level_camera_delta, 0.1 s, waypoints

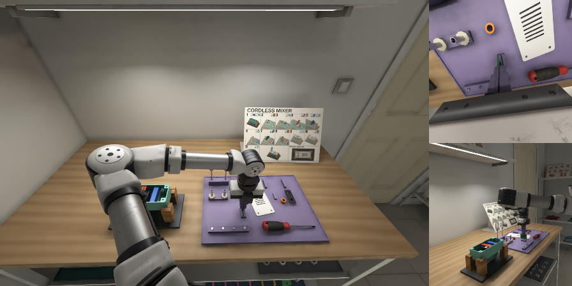R 110 565 359, 0 100 1, 100 0 2, 1. Base. Camera 637, 0 60 80, 100 0 0

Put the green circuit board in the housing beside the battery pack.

R431463504499500500499 B500500500
